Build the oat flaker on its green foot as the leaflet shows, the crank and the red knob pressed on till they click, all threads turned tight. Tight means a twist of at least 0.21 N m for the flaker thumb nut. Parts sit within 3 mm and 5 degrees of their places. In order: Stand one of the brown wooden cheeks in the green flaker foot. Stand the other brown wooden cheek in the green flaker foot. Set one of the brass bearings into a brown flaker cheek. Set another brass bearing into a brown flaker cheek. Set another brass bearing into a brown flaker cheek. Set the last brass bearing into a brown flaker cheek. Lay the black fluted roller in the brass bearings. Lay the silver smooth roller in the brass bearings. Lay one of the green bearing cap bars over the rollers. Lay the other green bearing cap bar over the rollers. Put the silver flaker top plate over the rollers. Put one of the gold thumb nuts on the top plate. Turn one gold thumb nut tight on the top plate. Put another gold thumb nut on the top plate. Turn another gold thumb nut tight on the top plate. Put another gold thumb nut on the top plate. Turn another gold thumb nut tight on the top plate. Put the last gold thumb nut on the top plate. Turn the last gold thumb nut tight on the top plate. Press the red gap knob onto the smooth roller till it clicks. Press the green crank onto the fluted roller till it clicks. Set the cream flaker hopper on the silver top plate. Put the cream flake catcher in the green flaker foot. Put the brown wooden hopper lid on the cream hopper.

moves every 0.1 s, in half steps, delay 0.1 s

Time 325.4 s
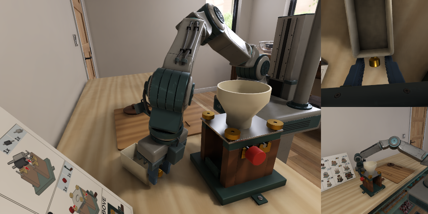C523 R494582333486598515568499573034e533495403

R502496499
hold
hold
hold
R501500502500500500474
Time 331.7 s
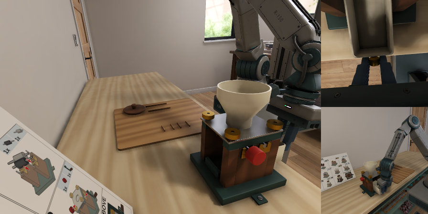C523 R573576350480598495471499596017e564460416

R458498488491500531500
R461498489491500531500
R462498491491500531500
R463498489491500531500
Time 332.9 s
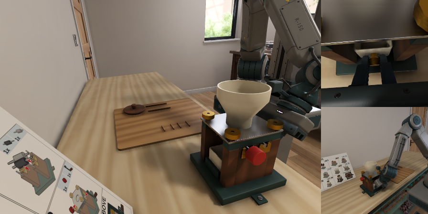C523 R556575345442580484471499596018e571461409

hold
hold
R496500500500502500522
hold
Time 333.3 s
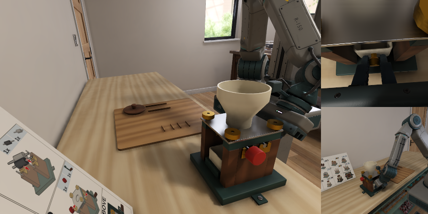C523 R555575345442580484471499596032e571461409

hold
hold
R507494503
R526484508
R542458512
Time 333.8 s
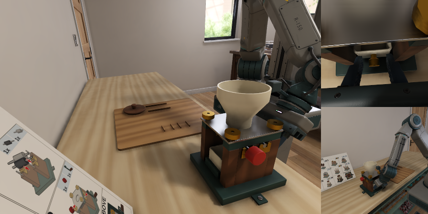C523 R556575345442580484472499596040e572460409

R542420512
R524390513
R504376519499502498500
R482384536496508493500
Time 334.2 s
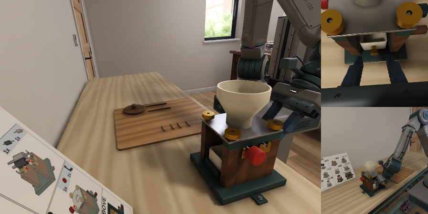C523 R563557348442580484472499596040e583450426

R462408565492518486500
R445446591489524481500
R436486607487528478500
R433512613488532477500
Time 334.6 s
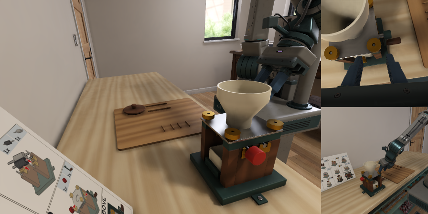C523 R554540362449585485485509599040e601445447

R431524614489534478500
R431526614489532478500
R429526615489532478500
R423526609492534479500
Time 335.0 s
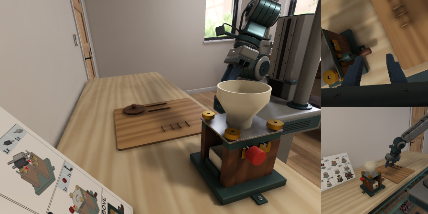C523 R540545386461591488511518598040e608445454

R417526602494534478500
R410526594495534480500
R403526587496532481500
R395524577497532483500
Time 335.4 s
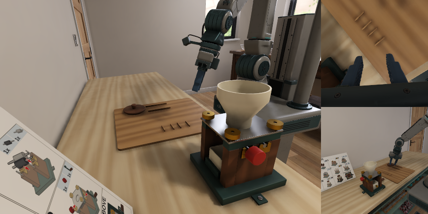C523 R521550407473596491537519591040e597444451

R387524568499532482500
R383522566499532482500
R384522563500532484500
R384522563501532486500
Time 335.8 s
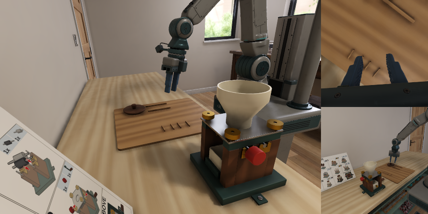C523 R498555422484599495560514579040e574448447

R385522560501532486500
R386520559502530485500
R391520559502530485500
R406518550503526489500
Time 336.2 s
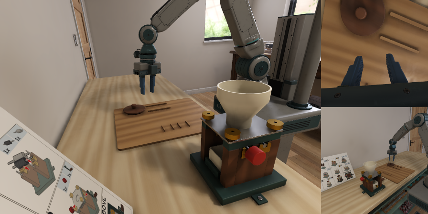C523 R474560434495600499577504564040e550459446

R431514537502518492500
R461506521501510497500
R486500508500504500500
R498498501
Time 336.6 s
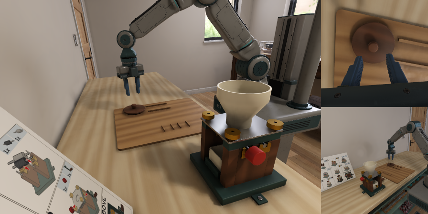C523 R461562441501600500584499554040e540465447

hold
hold
R500524500
R499550498
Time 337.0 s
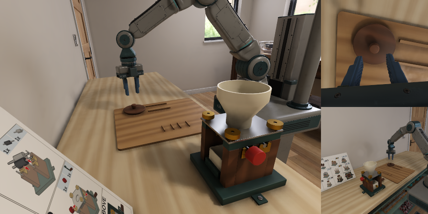C523 R461563441500600500584500554040e540466447

R499568498
R499568498
R502556499
R500538500
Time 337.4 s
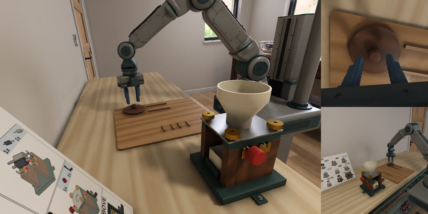C523 R461576441501600500584499554040e535470447

R500518500
R500506500
hold
hold
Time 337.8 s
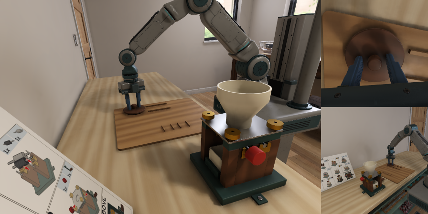C523 R461580441500600500584500554040e534471447

R500498500500502500473
hold
R500500500500500500500
hold
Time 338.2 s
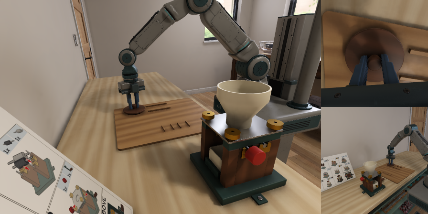C523 R461580441500600500584500554022e534471446

R500496500
R503478498
R508456490
R528438462
R550428435
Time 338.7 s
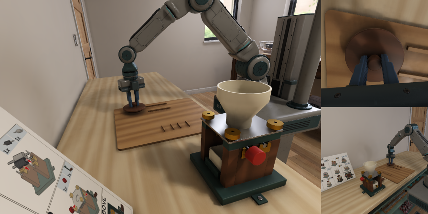C523 R462574439500600500584500554022e539467446

R564426417
R568426412
R569428409
R571428408501502497500
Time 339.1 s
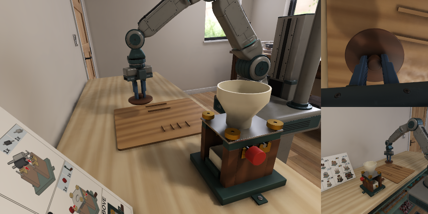C523 R475558422500600500584500554022e553457441

R572428410
R570428411
R567430410
R569430409
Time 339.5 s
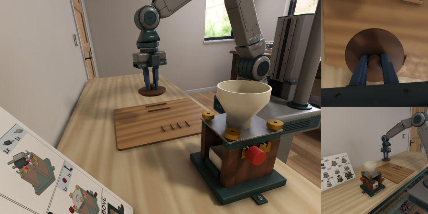C523 R490543403501600500585499553022e566452438

R569428409
R569428409
R568428412
R569430409500502500500
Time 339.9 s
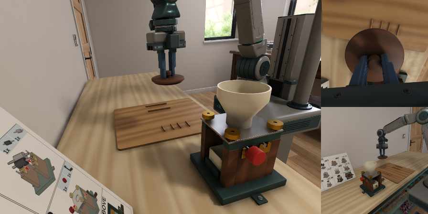C523 R505528384501600501585499553022e574450436

R572436407
R573444404
R576460401
R578476397
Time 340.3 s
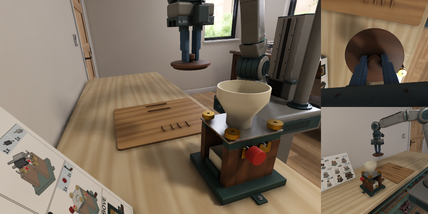C523 R521515364500600501585499552022e577450431

R579496399
R572510407
R555516429
R537514452
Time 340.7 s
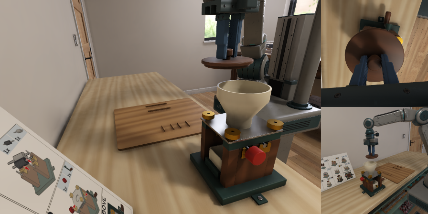C523 R537515344500600501585499552022e576453422

R517508478
R505502492
R500500500
hold
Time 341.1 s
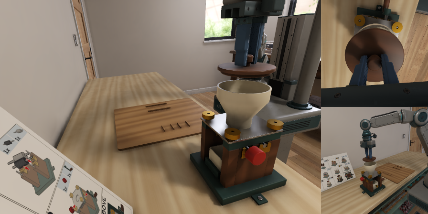C523 R540517339501600501585499552022e576454420

hold
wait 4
R499518503
R502534503
R502536503
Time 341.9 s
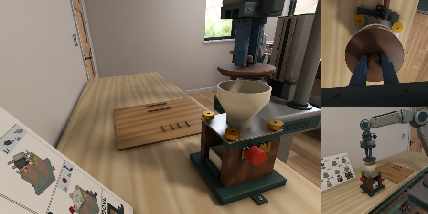C523 R540519340501600501585499552022e576454420

R501526502
R500522500
R500518500
R500512500
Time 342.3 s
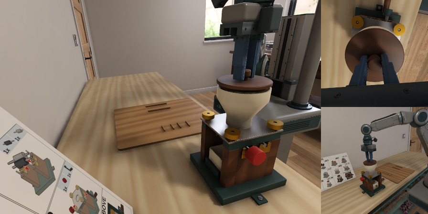C523 R540525340501600501585499552022e575454420

hold
hold
R500502500500500500537
hold
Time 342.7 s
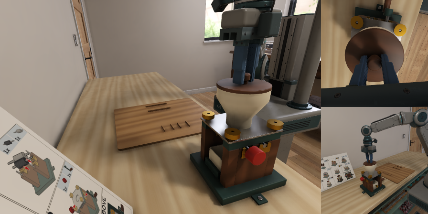C523 R540526340500600501585499552027e575454420

hold
hold
R501488502
R501472502
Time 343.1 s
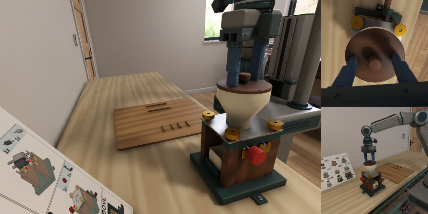C523 R540526340500600501585499552059e576454420

R505446509
R513424522
R521410534
R528408542
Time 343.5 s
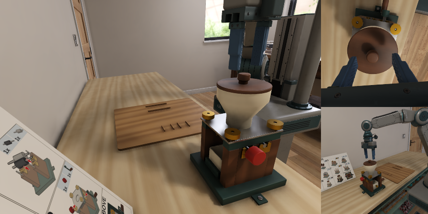C523 R542513343500600501585499552059e579451425

R525422538
R519446531
R510470517
R503488505
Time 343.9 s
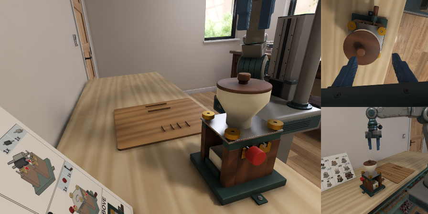C523 R547499350500600500585500552059e583449430

R501496502
hold
hold
hold
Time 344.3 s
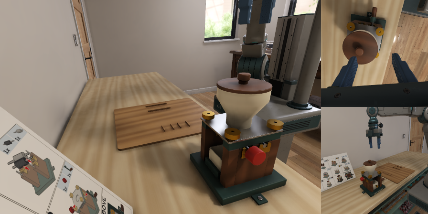C523 R547498350500600501585499552059e583449430

hold
hold
hold
hold
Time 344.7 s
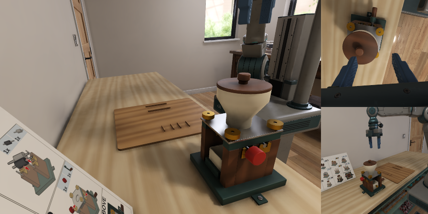C523 R547498350500600501585499552059e583449430

hold
hold
hold
hold
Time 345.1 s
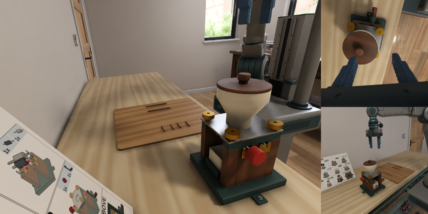C523 R547498350500600501585499552059e583449430

done
